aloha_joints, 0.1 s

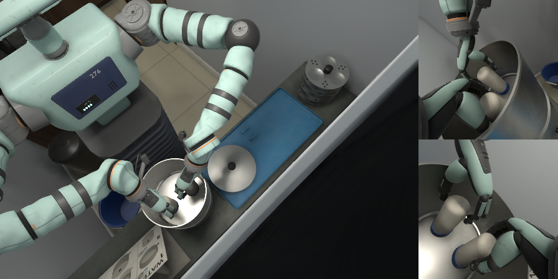R joints 102 49 -104 124 72 -76 127, 424 -74 256, -1 0 -100, 99 11 -1, 52, tips 14 6 105, 18 71 105, 3 70 105. L joints 89 50 -91 106 107 -41 5, 429 21 255, 0 1 -100, -24 97 1, 52, tips 12 -7 105, 19 -72 105, 4 -71 106. Torso joints 371. Base. Camera 611 15 989, -31 20 -93, 68 73 -7
[1.553, 0.870, -1.583, 1.848, 1.863, -0.724, 0.087, 0.64, 0.012, -0.007, 0.105, 0.019, -0.072, 0.105, 0.004, -0.071, 0.106, 1.776, 0.850, -1.823, 2.167, 1.254, -1.323, 2.211, 0.64, 0.014, 0.006, 0.105, 0.018, 0.071, 0.105, 0.003, 0.070, 0.105, 0.371, 0.000, 0.000, 0.000]

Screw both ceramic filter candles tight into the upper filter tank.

[1.619, 0.871, -1.659, 1.976, 1.376, -0.759, 0.911, 0.68, 0.013, -0.005, 0.104, 0.018, -0.073, 0.105, 0.004, -0.073, 0.106, 1.718, 0.968, -1.811, 2.164, 1.103, -0.973, 1.686, 0.67, 0.013, 0.006, 0.105, 0.018, 0.072, 0.105, 0.003, 0.072, 0.105, 0.372, 0.000, 0.000, 0.000]
